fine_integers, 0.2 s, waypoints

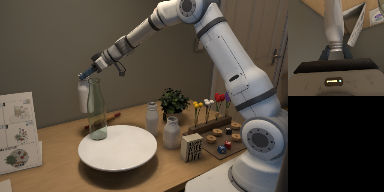R 740 274 311, 44 70 -56, -85 53 0, 42. Base. Camera -210 559 591, 79 -49 -37, -53 -85 0
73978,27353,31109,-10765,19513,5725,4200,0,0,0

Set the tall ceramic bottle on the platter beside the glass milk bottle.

70125,23972,32179,-10874,19497,5691,3408,-37,-3,11
